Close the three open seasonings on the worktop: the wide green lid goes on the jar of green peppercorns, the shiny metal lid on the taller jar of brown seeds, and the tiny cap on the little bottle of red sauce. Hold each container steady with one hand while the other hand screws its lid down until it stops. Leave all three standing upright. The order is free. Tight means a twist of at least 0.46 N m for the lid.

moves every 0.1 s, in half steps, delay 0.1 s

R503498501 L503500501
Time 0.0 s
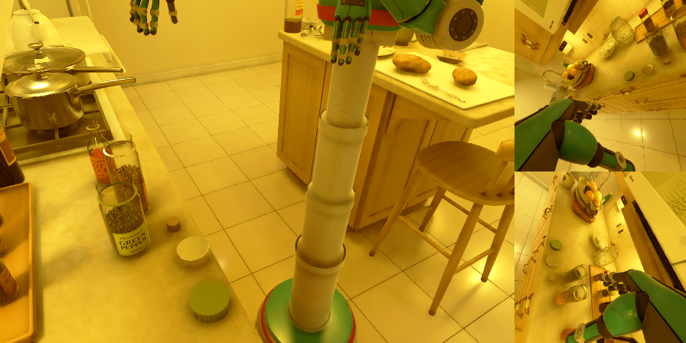C536 R465533398500600500472500404063t510492581i514569582m503570583r492570580l481569568e476503468 L536540391500600500528500596063t510508581i514431582m503430583r492430580l481431568e586533409

R503504501e502512499 L503504501
R503518503e507538495 L503518501e497518499
R505534502e511560494 L503534503e500534500
R504546501e513566493 L505546502e501542502
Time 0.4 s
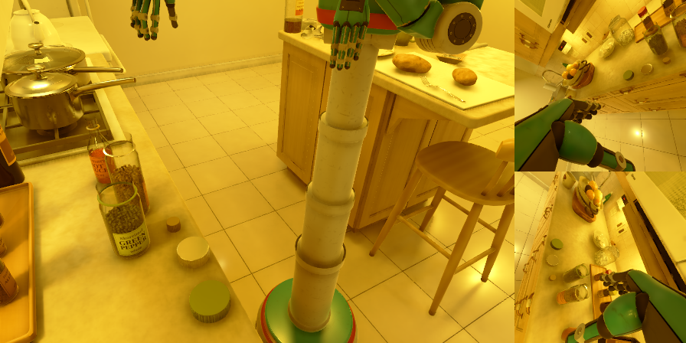C536 R465536398500600500472500404063t510492581i514569582m503570583r492570580l481569568e477506468 L536543391500600500528500596063t510508581i514431582m503430583r492430580l481431568e586535409

R503550501e511564494 L504550501e503544503
R503544503e509560495 L503546501e500542500
R503532503e506554494 L503534503e494540496
R503516501e502538493 L503518503e490530495
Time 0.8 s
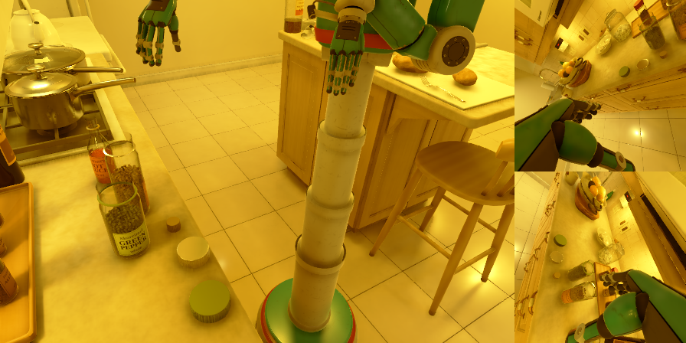C536 R465546398500600500472500404063t510492581i514569582m503570583r492570580l481569568e479520467 L536553391500600500528500596063t510508581i514431582m503430583r492430580l481431568e587544410

Re501518496 L503504501
hold
hold
hold
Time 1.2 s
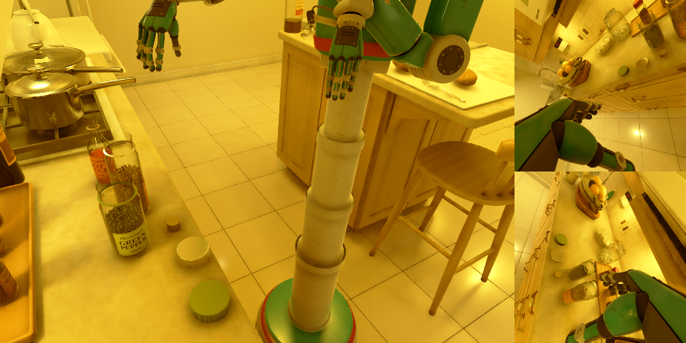C536 R465547398500600500472500404063t510492581i514569582m503570583r492570580l481569568e480525466 L536554391500600500528500596063t510508581i514431582m503430583r492430580l481431568e586548409

hold
hold
Le494506506
hold
hold
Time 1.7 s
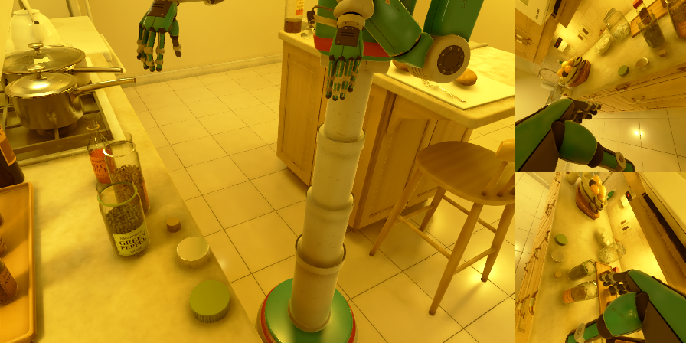C536 R465547398500600500472500404063t510492581i514569582m503570583r492570580l481569568e479525466 L536554391500600500528500596063t510508581i514431582m503430583r492430580l481431568e586548410

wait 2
Ri500501500
Rt500496499i500505498m500503499r500501500
Rt500490495i500512494m500509496r500506497l500503498
Rt499486491i500514491m500512493r500512493l499508494
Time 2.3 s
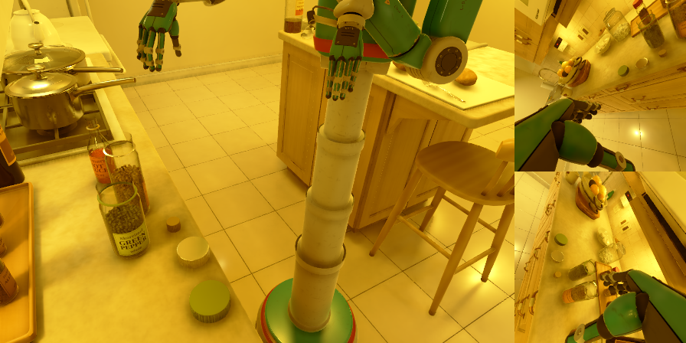C536 R465547398500600500472500404063t510490581i514572581m503572582r492571580l481569568e479525466 L536554391500600500528500596063t510508581i514431582m503430583r492430580l481431568e586548410

Rt500487490i500512490m500512491r500514491l499510492
Rt500492493i500509492m500510492r500509493l499510490
Ri500504495r500507494
hold
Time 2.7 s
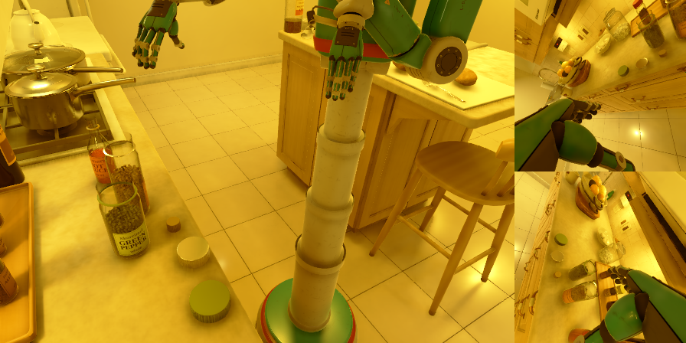C536 R465547398500600500472500404063t510476571i514587571m502586572r492585571l481579559e479525466 L536554391500600500528500596063t510508581i514431582m503430583r492430580l481431568e586548410

hold
Rl499502497
Lr500504501l500501500
Rl499502497 Li501500500m501500500r500522499l501512504
Lr501540483l503532500
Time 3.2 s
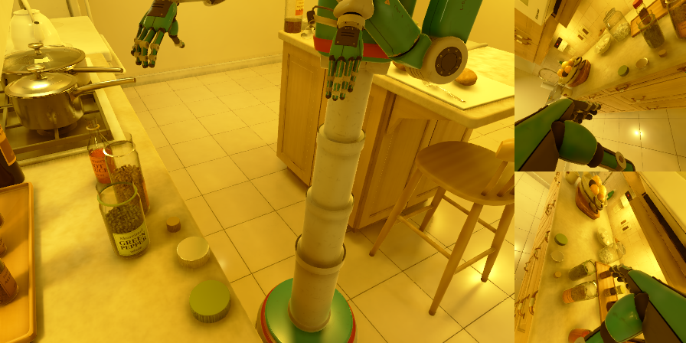C536 R465547398500600500472500404063t510475570i514587570m502588571r492588568l480581557e479525466 L536554391500600500528500596063t510508581i514431582m503430583r492433581l482433568e586548410

Li502500500m501500500r501536469l505540483
Rl499502497 Li501500500r502519467l503528470
Lr501505480l502511475
Ll500501488
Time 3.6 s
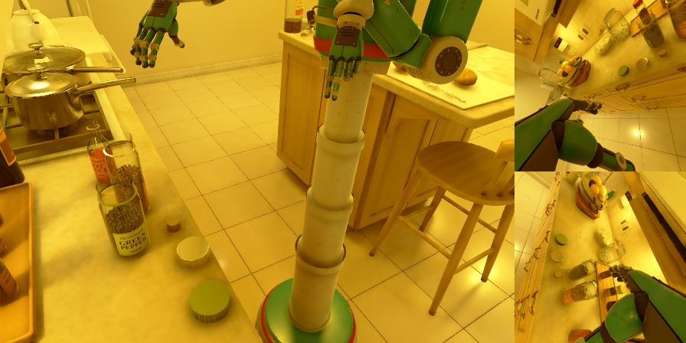C536 R465547398500600500472500404063t510475570i514587570m502588571r492588568l480581556e479525466 L536554391500600500528500596063t510508581i516431582m504430583r493473549l486475548e586548410

Lr500500497
hold
L503502501l500500499
Re497504499 L503506501e496508501
Re495508498 L503510503l500500499e496514501
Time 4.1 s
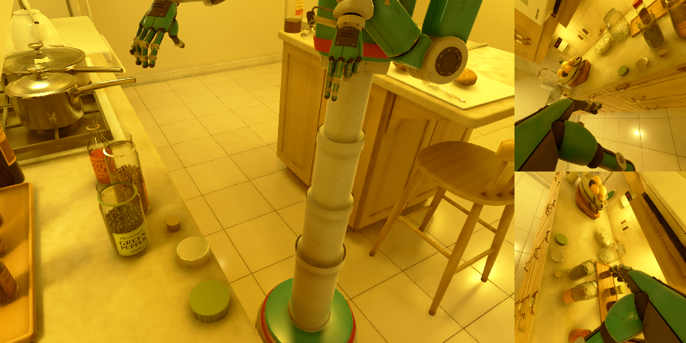C536 R465547398500600500472500404063t510475570i514587570m502588571r492588568l480582556e479525466 L536555391500600500528500596063t510508581i516431582m504430583r493473544l486475541e586548410

Re492512496 L503514503l500500499e496518501
R503496501e492512496 L503518501e497520499
Re492514496 L503522501l500500499e497522499
Re492516494 L504524501e497526499
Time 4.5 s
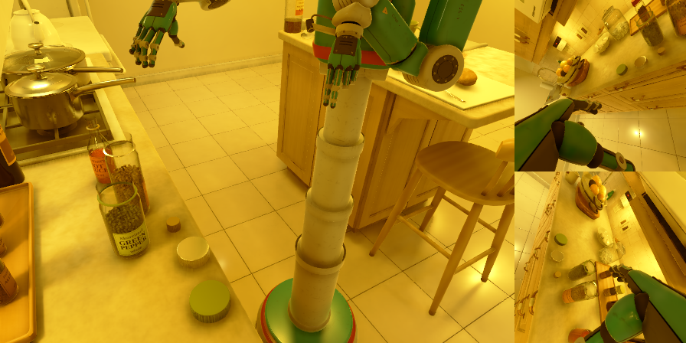C536 R465547398500600500472500404063t510475570i514587570m502588571r492588568l479582555e478527465 L536558391500600500528500596063t510508581i516431582m504430583r493473544l486475540e586552410

Re489518493 L504528501e498530501
Re489520493 L503532501e496534501
Re487520492 L503534503e496536499
Re486522490 L503536503e497538499
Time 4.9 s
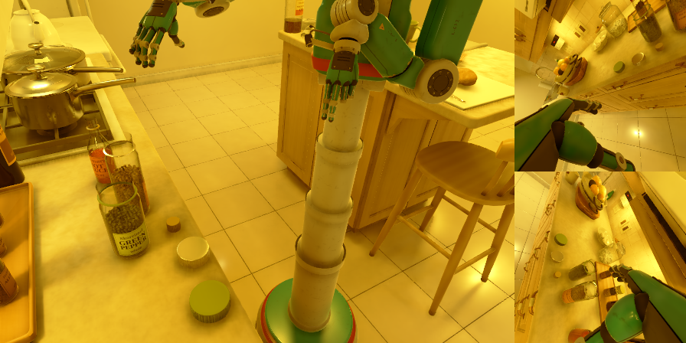C536 R465547398500600500472500404063t510475570i514587570m502588571r492588568l479583555e476531464 L536565390500600500528500596063t510508581i516431582m504430583r493473544l485475540e586558411

Re486522490 L503538501e497540499
R505496502e485522488 L503540501e498542501
Re485522488 L503542501e498542501
Re485520488 L503544501e499542503
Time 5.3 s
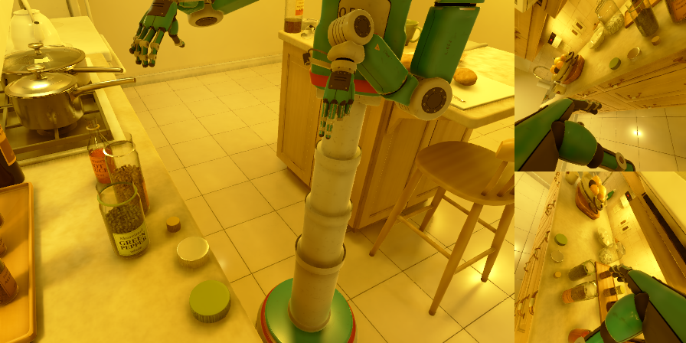C536 R465547398500600500472500404063t510475570i514587570m502588571r492588568l479583555e473536462 L536573391500600500528500596063t510508581i516431582m504430583r493473544l485475540e586566411

Re485518488 L503546501e501542502
Re485518488 L503546503e501542502
Re487516488 L503546503e501542502
Re488516489 L503544501e499542503
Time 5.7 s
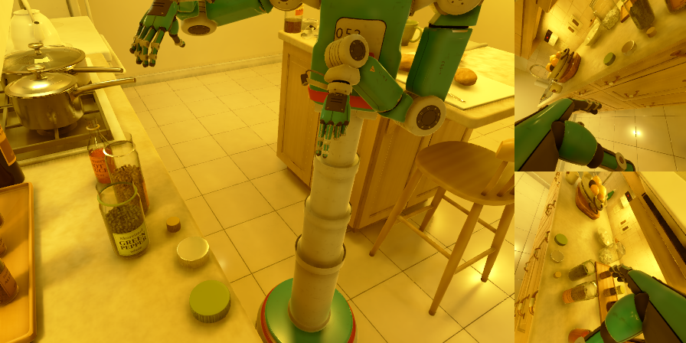C536 R465547398500600500472500404063t510475570i514587570m502588571r492588568l479583555e470540460 L536583391500600500528500596063t510508581i516431582m504430583r493473544l485475540e586575411

Re488514489 L503542501e498542501
Re490514489 L503540501e497542499
R503500501e490512489 L503540501e497542499
Re490512491 L503542501502500499500e497542499
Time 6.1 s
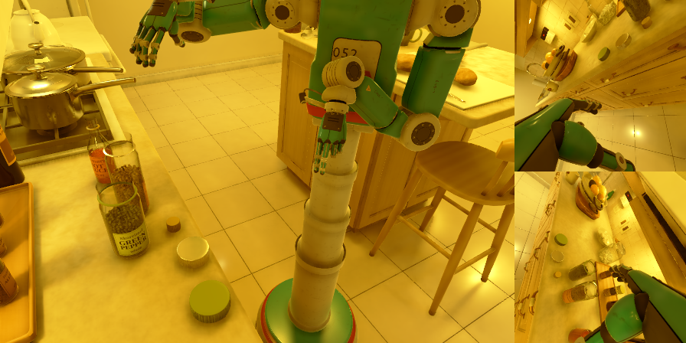C536 R465547398500600500472500404063t510475570i514587570m502588571r492588568l479583555e468543457 L536593391500600500528500596063t510508581i516431582m504430583r493473544l485475540e586584412

Re492510490 L503542501e497542499
Re492510490 L503540501e497542499
Re495510491 L503538501e496542499
Re495510491 L503538503502500499500e495542498
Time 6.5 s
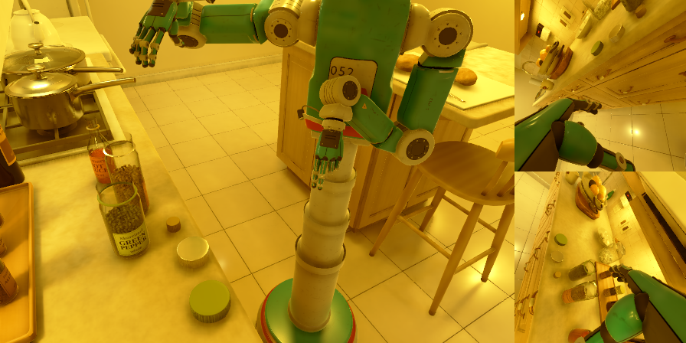C536 R465547398500600500472500404063t510475570i514587570m502588571r492588568l479583555e466546455 L536602391501600501528499596063t510508581i516431582m504430583r493473544l485475540e586593411

Re497510491 L503534503e492542496
Re497508492 L503532501e492538496
R503500503e498508494 L503528501e495532498
Re501506496 L503524501503500501500e497524499
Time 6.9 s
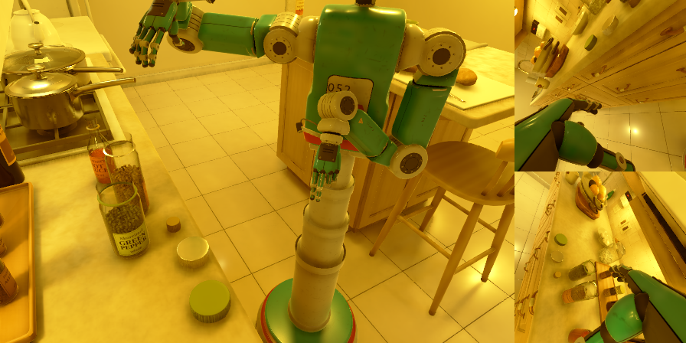C536 R465547398500600500472500404063t510475570i514587570m502588571r492588568l479583555e465547453 L536609391501600502528498596063t510508581i516431582m504430583r493473544l485475540e585602411

Re501506496 L503520501e500520500
Re501504496 L503518501e500516500
R503500501 L503514501e499512498
L503510501e497508499
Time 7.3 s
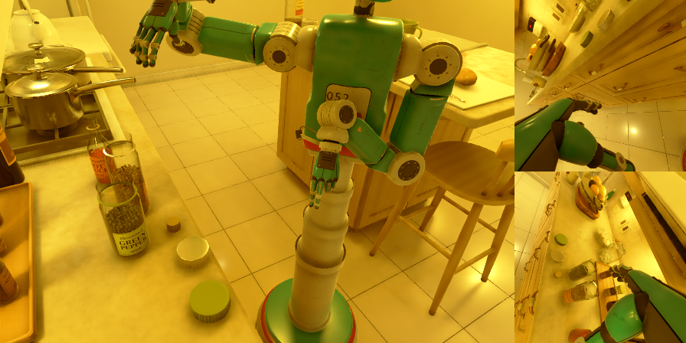C536 R465547398500600500472500404063t510475570i514587570m502588571r492588568l479583555e465549452 L536613391501600503528497596063t510508581i516431582m504430583r493473544l485475540e585607411

hold
hold
R504502499i500499501m500499501r500499501l501500501 L503498497500504500500
R509520484500502500500t500504503i500495504m500495504r500495504l502496505 L506490468496528501500
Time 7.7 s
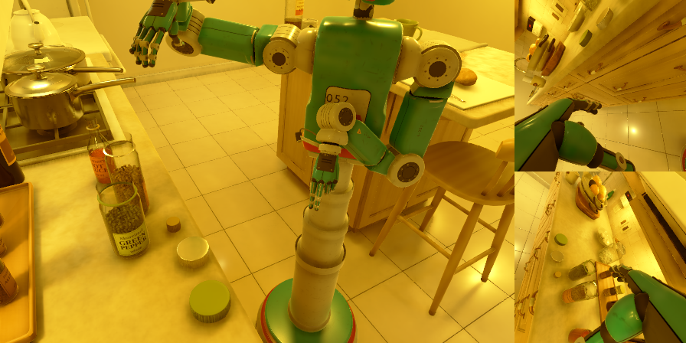C536 R465547398500600500472500404063t510475570i514587570m502588571r492588568l479583555e465549452 L536614391501600503528497596063t510508581i516431582m504430583r493473544l485475540e585608411

R514540467 L510476437494552502500
R518560449500504500500t500503503i500495504m500495504r500495504 L512460419494556502500e528478418
R522574437500506500500t500502502m500497502 L514448419496548501500e522464405
R524582430498506501500 L513434428500524500500e505454407
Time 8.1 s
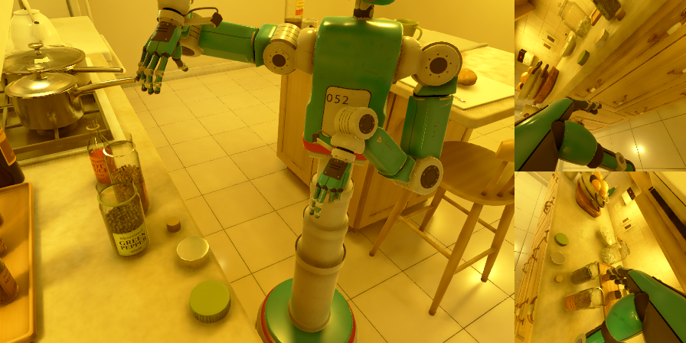C536 R468557390500600501469501405063t510479573i514582574m503582576r492582573l481579560e465549451 L537608377500600500558500581063t510508581i516431582m504430583r493473544l485475540e590605400

R524582430498504501500t500504503i500493504m500494503r500495503l500496504 L511426441501498502500e488448419
R520576438500504500500t500510506i500495503m500495503r500494503 L508428461501476502500e490436419
R519566447500504500500t500510506i500495503m500495503r500495503l500495504 L507436476500462500500e512402402
R520562448498504501500i500496503m500496503r500496503l500495504 L509442482500454500500e522368401
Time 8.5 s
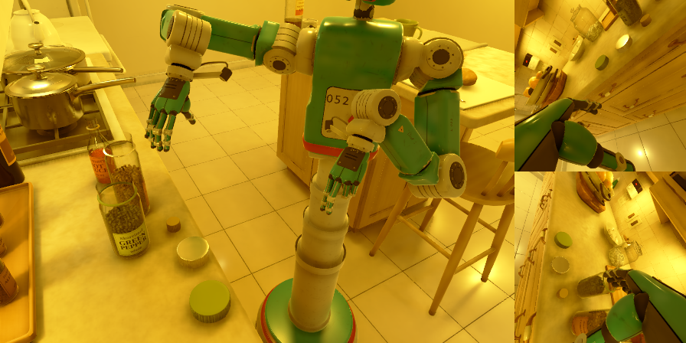C536 R472573375500600501466501406063t510486578i514576578m503577579r492577576l481575563e465544446 L539593366500600500554500584063t510508581i516431582m504430583r493473544l485475540e590594382

R521570440498506501500t500499499m500495503r500496503 L510440486500444500500e514344419
R522580431498506501500t500502500m500499500r500496502e516482407 L509438490500436500500e496338446
R522582431500506500500t500501500i500497501m500498501 L510436492500430500500e484346474
R522578435i500498501e532504399 L508438497501430502500e477364495
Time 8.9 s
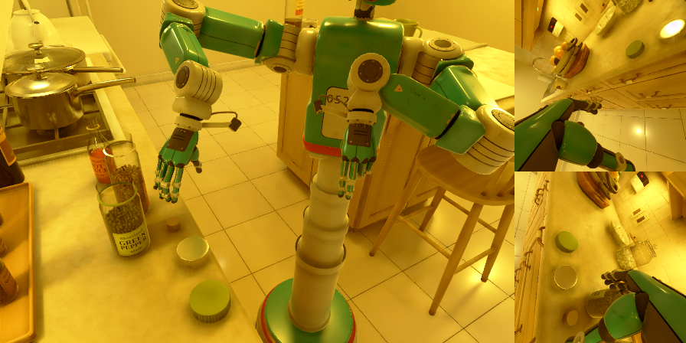C536 R475589361500600500463500407063t510490580i514573580m503573581r492572579l481571566e467538431 L540581362501600500516500599063t510508581i516431582m504430583r493473544l485475540e592564365

R520566444498504501500e533512414 L507438502499430503500e472382512
R518552455498504501500 L508440504498430501500e470396523
R513534472 L506442506500432500500e471408532
R507518485 L505448507501438502500e473426533
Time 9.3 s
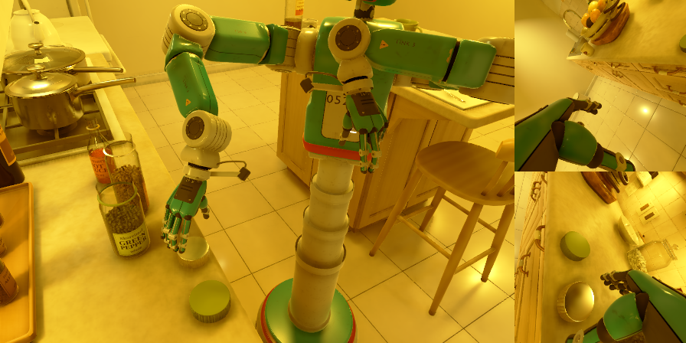C536 R479603350500600500460500408063t510491580i514571581m503572582r492572579l481570567e473541414 L541569362501600500465500594063t510508581i516431582m504430583r493473544l485475540e586538367

R504506494 L505466507501462502500e484460521
Le494488506
hold
hold
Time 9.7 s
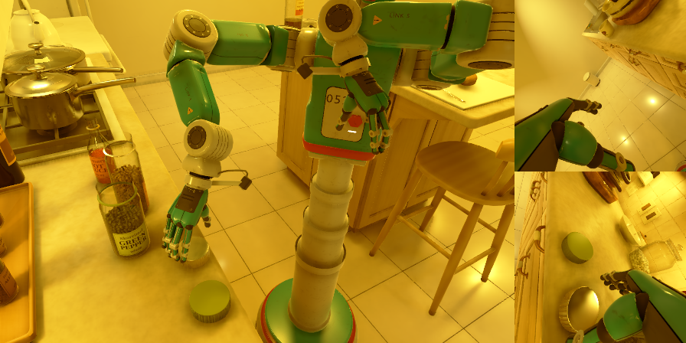C536 R479604348500600500460500408063t510491580i514571581m503572582r492572579l481570567e474542410 L542563363500600500444500583063t510508581i516431582m504430583r493473544l485475540e583528371

hold
hold
R504498505 L503500503
R505498507 L506500504
hold
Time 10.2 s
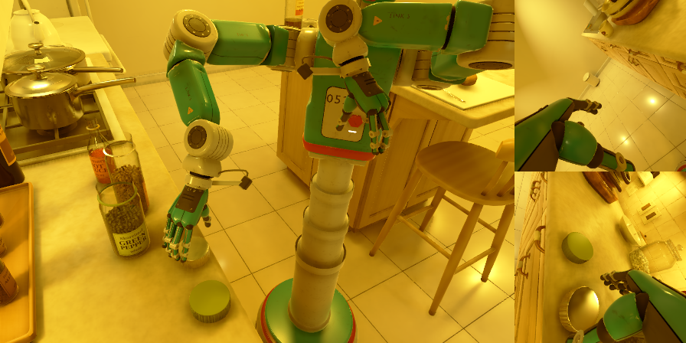C536 R479604348500600500460500408063t510491580i514571581m503572582r492572579l481570567e474542411 L542563363500600500445500583063t510508581i516431582m504430583r493473544l485475540e583528371

hold
hold
R501508502t500502500i500498500m500499500r500499501l500499501
R500520500t500508502i500495502m500497501
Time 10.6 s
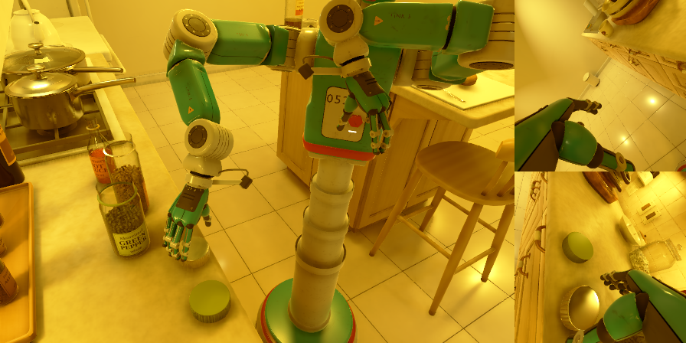C536 R479604349500600500460500408063t510491580i514571581m503572582r492572579l481570567e474542411 L542563363500600500445500583063t510508581i516431582m504430583r493473544l485475540e584528371

R500526500t500501501i500499500m500499500
R503524501t500505501i500498501m500498500r500494500l501496502e517500477
R503518503t500498500i500497500m500495500e517498477
R503512503t500508500i500491500m500488500r500489500l501492504e512500485
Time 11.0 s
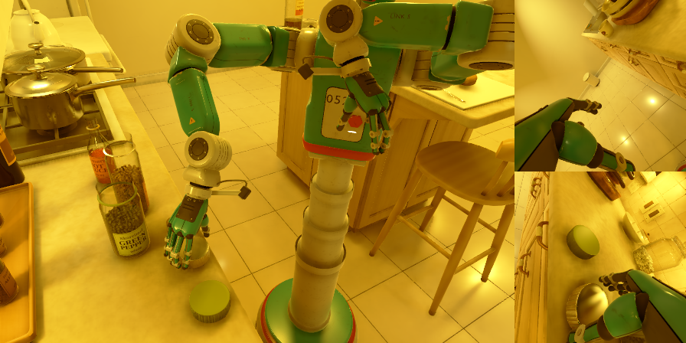C536 R479610348500600500460500408062t510496582i514567583m503569582r492568580l482567568e475543408 L542563363500600500445500583063t510508581i516431582m504430583r493473544l485475540e584528371

Rt500506500i500496499m500494500r500494500l500494503e507500491
Rt500505500i500496500m500495500r500495500
Rm500499500r500495500l500496501
Rt500508501i500495501m500497501r500495500l500495501
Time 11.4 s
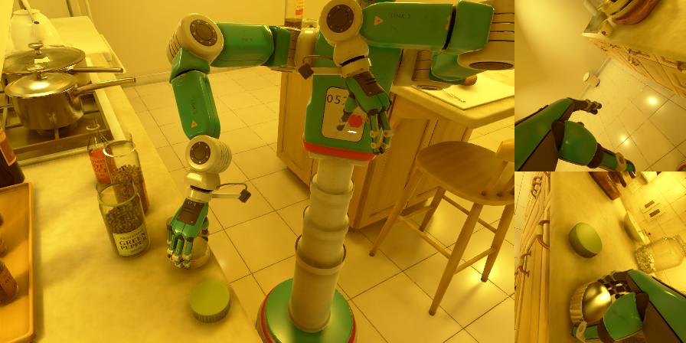C536 R479611348500600500460500408051t510500582i514561583m503561582r492560580l482561571e476543407 L542563363500600500445500583063t510508581i516431582m504430583r493473544l485475540e583528371

Rt501515500i500492500m500495500
Rt501520499i500491500m500494500
Rt500518499r500497500
Rt500519498i500491499m500493499r500496500l500499500
hold
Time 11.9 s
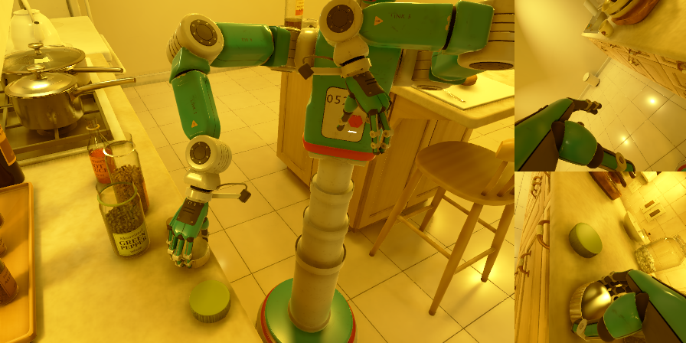C536 R479611348500600500460500408047t511502582i514558583m502560583r492558580l482556572e476543407 L542563363500600500445500583063t510508581i516431582m504430583r493473544l485475540e584528371

hold
R503500503t499518499
R505500502500502500500
Rt499517499i499493500m501494500
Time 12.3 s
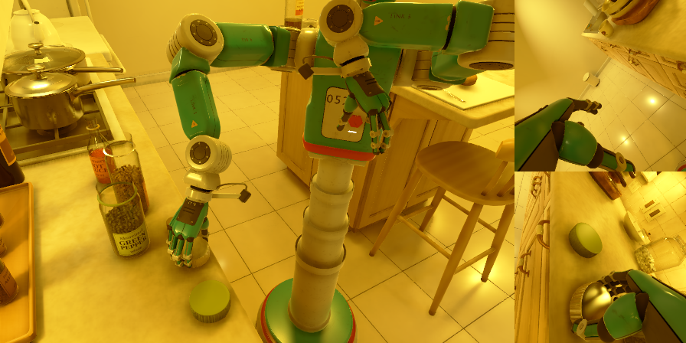C536 R479611348500600500460500408046t511502582i514557583m502560583r491557580l482555572e476543407 L542563363500600500445500583063t510508581i516431582m504430583r493473544l485475540e584528371

hold
Rt499519498i500492500
hold
R501484510t499517499i500492500r501497500
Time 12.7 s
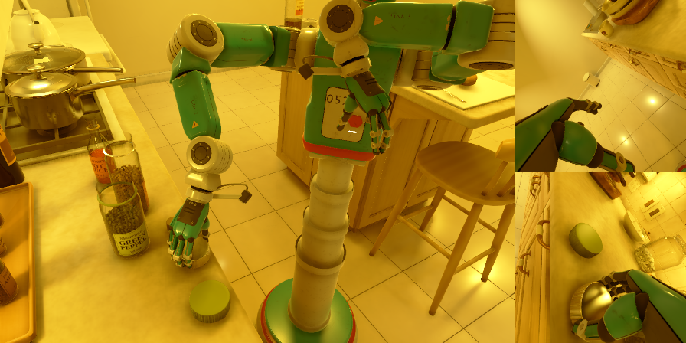C536 R479611348500600500459500409047t510502582i514558583m503560583r491557580l482555572e477543407 L542563363500600500445500583063t510508581i516431582m504430583r493473544l485475540e584528371

R497458520500504500500t499516499i499493500
R487428534500510500500t499515499
R479406548500516500500t499514499i499494500m500494499
R472394559500520500500i500494500m500495499
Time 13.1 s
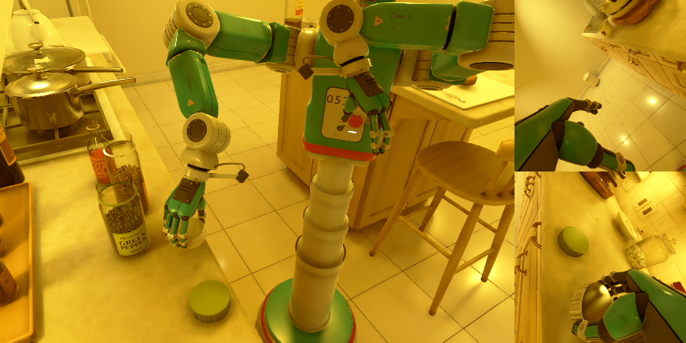C536 R477600353500600500455500411047t510502582i514558583m503560583r492558580l482555572e475537412 L542563363500600500445500583063t510508581i516431582m504430583r493473544l485475540e583528371

R469390562501522502500r500497500
R460392561501520502500t500514500
R449396560500520500500
R435406561500518500500
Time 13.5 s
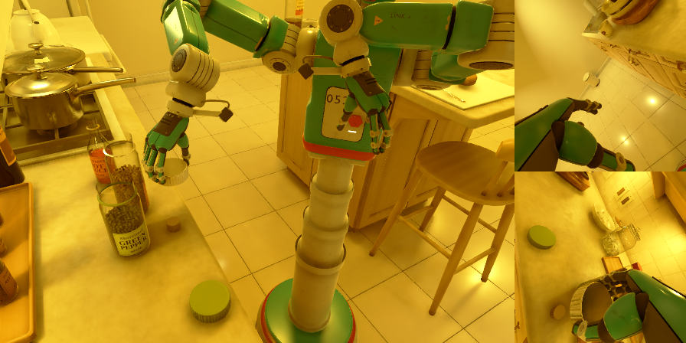C536 R469578365500600500442500419047t510502582i514558583m502560582r492558580l482555572e471528430 L542563363500600500445500583063t510508581i516431582m504430583r493473544l485475540e584528371

R418424563500518500500
R409450560501516502500
R404478553501512502500
R413498541501508502500
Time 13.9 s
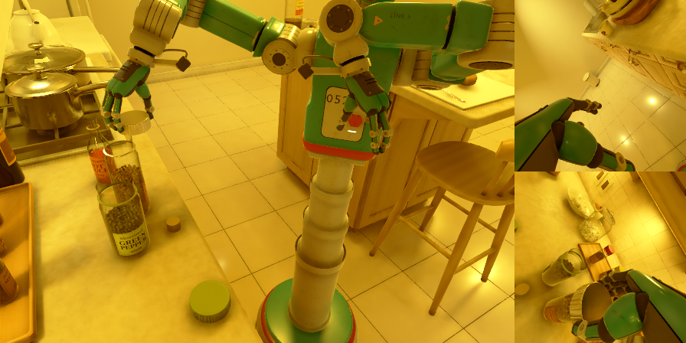C536 R451565378500600500433500426047t510502582i514558583m502560582r492558580l482555572e468532445 L542563363500600500445500583063t510508581i516431582m504430583r493473544l485475540e584528371

R431510533t500513500
R455510522i499495500
hold
R499500504
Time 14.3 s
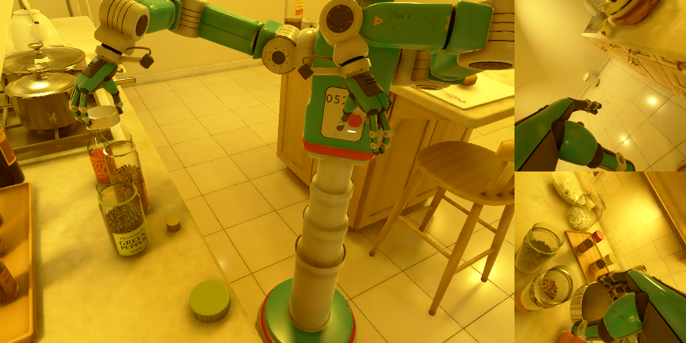C536 R438566383500600500431500428047t510502582i514558583m502560582r492558580l482555572e466538448 L542563363500600500445500583063t510508581i516431582m504430583r493473544l485475540e584528371

hold
hold
hold
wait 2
R514500493
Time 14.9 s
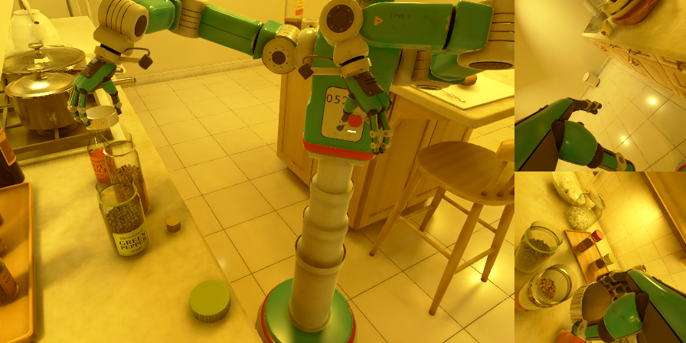C536 R437566383500600500431500428047t510502582i513558583m502560582r492558580l482555572e466538448 L542563363500600500445500583063t510508581i516431582m504430583r493473544l485475540e584528371

R526500482
R534500475
R537500472
R532502478
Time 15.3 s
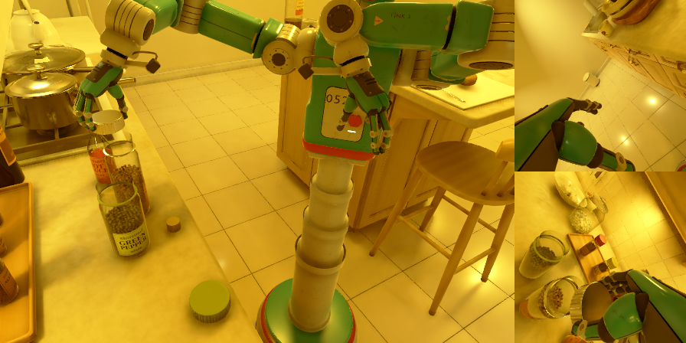C536 R442567379500600500431500428047t510502582i513558583m502560582r492558580l482555572e467535445 L542563363500600500445500583063t510508581i516431582m504430583r493473544l485475540e584528371

R523506486
R513508493
R506508500
R504506505
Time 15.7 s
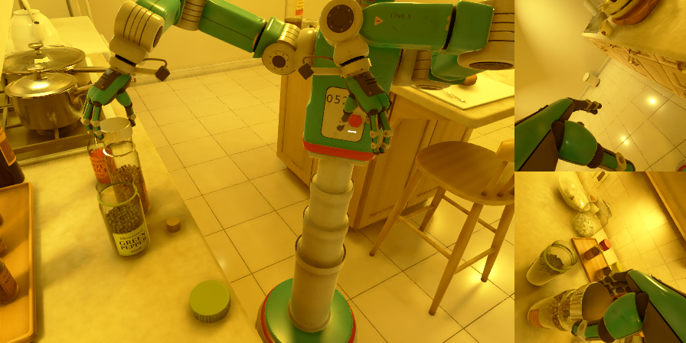C536 R446568375500600500431500428047t510502582i513558583m502560582r492558580l482555572e468532442 L542563363500600500445500583063t510508581i516431582m504430583r493473544l485475540e584528371

R504506505
R503508503
R503512503
R503514503
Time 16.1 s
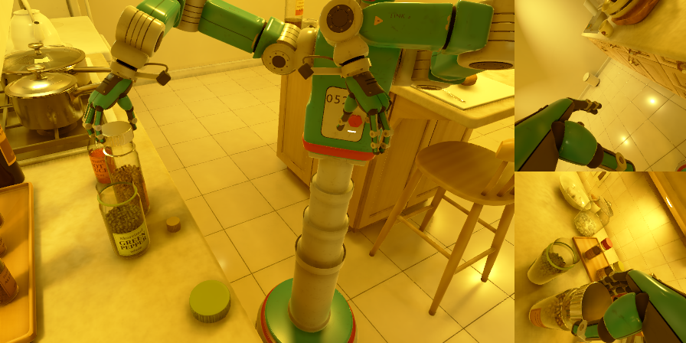C536 R446570376500600500431500428047t510502582i513558583m502560582r492558580l482555572e468533442 L542563363500600500445500583063t510508581i516431582m504430583r493473544l485475540e584528371

R503514503t500510500i500496500m500497500r500498500
R503508503t500503500i500499500m500499500r500499500
R503502503t500499500i500501500m500501500r500501500l500501500
Rt500497500i500503500m500503500r500503500l500503500
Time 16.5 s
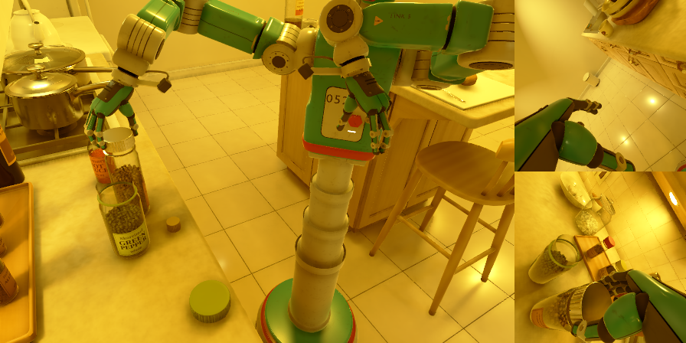C536 R446573376500600500431500428048t510501582i513558583m502560582r491558580l482555572e467534442 L542563363500600500445500583063t510508581i516431582m504430583r493473544l485475540e584528371

Rt500495500i500505500m500505500r500505500l500505499
Rt500487497i500516496m500516496r500518496l500517492
Rt500487495i500515495m500514496r500515497
Rt500491496r500512497
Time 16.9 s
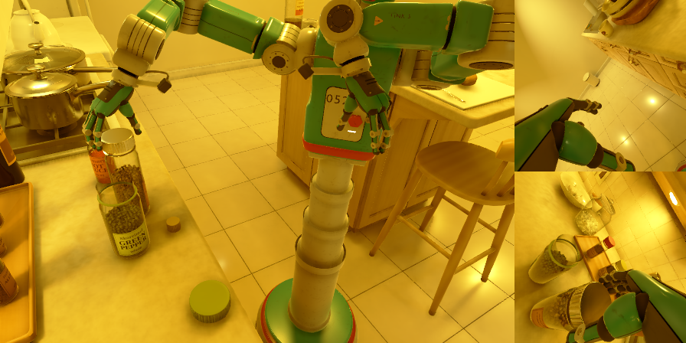C536 R446573376500600500431500428063t510492581i513569581m502571581r491570579l482567568e467534442 L542563363500600500445500583063t510508581i516431582m504430583r493473544l485475540e584528371

hold
Rl500502498
hold
Rl500502498
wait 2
R495490517483508493500t499498499i500502499m500502499r500502498
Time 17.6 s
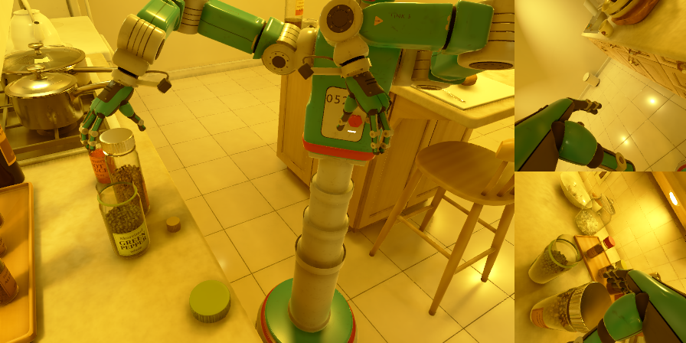C536 R446573376500600500431500428063t510486578i514576578m502577579r491577577l482573564e467534442 L542563363500600500445500583063t510508581i516431582m504430583r493473544l485475540e584528371

R489486529468514488500
R491492529464514487500t500498499
R498500520466512487500l499503498e492638513 Le497504499
R501504515468512488500e504634494
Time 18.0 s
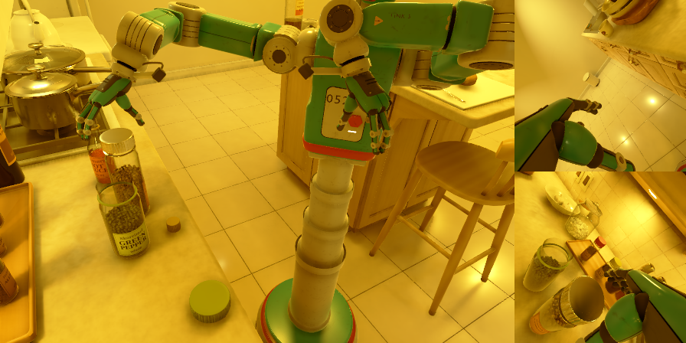C536 R443571379506598482425492434063t509484577i514578577m502579578r491579575l482574564e465547450 L542563363500600500445500583063t510508581i516431582m504430583r493473544l485475540e584528371

R498512520467516486500e519614500
R502528523453520481500l500501499e539618509
R503546527438524475500e564630518
R502550531431528473500
